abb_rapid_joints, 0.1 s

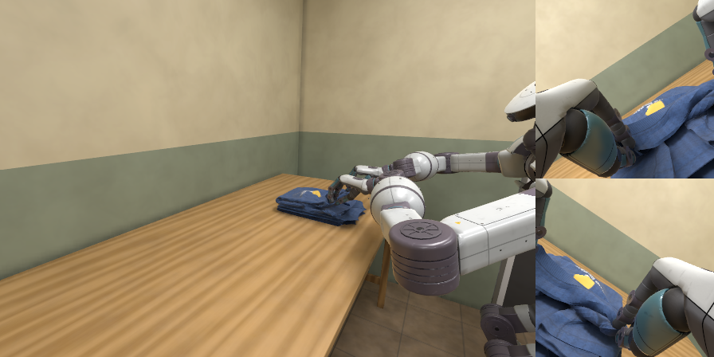R joints 106 55 -78 130 10 -69 78, 760 -116 98, 56 8 -82, 81 11 57, 0, tips 19 46 153, 31 61 154, 6 56 152. L joints 106 50 -79 130 8 -73 79, 757 81 97, 57 -8 -82, -81 11 -58, 0, tips 21 -47 154, 30 -66 155, 5 -65 155. Torso joints 282. Base. Camera 409 1116 454, 54 -81 -24, -83 -56 0
T_ROB_R: MoveAbsJ [106.3,54.6,-78.2,130.2,9.7,-69.0,78.2], vmax, fine, tool0;
T_ROB_R: g_MoveTo 0.0;
T_ROB_R: Set_thumb [19.1,46.1,152.6];
T_ROB_R: Set_index [31.0,60.9,154.4];
T_ROB_R: Set_middle [6.0,55.8,151.8];
T_ROB_L: MoveAbsJ [106.3,50.1,-78.8,130.1,8.0,-73.3,79.1], vmax, fine, tool0;
T_ROB_L: g_MoveTo 0.0;
T_ROB_L: Set_thumb [21.2,-47.1,153.7];
T_ROB_L: Set_index [29.6,-66.1,155.3];
T_ROB_L: Set_middle [5.1,-65.2,155.0];
Set_torso [281.9];
Set_base [0.0,0.0,0.0];

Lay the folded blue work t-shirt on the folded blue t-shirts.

T_ROB_R: MoveAbsJ [106.1,54.7,-78.1,130.4,9.4,-68.9,78.5], vmax, fine, tool0;
T_ROB_R: g_MoveTo 0.3;
T_ROB_R: Set_thumb [23.3,67.0,145.2];
T_ROB_R: Set_index [28.9,46.4,148.4];
T_ROB_R: Set_middle [6.8,54.9,151.5];
T_ROB_L: MoveAbsJ [106.2,50.1,-78.8,130.3,7.9,-73.4,79.1], vmax, fine, tool0;
T_ROB_L: Set_thumb [24.0,-70.0,145.2];
T_ROB_L: Set_index [28.7,-50.3,148.2];
T_ROB_L: Set_middle [6.0,-57.2,150.3];
Set_base [0.1,0.0,0.0];
